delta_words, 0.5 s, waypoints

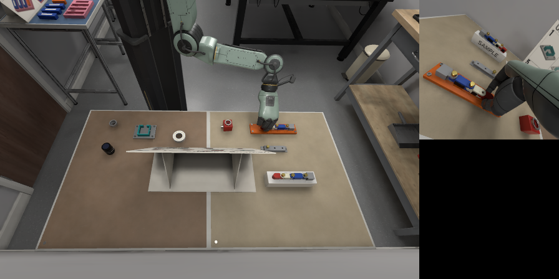R 269 708 491, -1 100 -4, -6 -4 -100, 7, tips 19 38 148, 21 74 150, 8 54 76, -14 52 67. Base. Camera 741, 2 86 50, 100 -2 0

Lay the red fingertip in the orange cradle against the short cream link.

R right 1 up 1 tipleft 1 open 6t500495500i499505500m500500501r500499501 B500500500
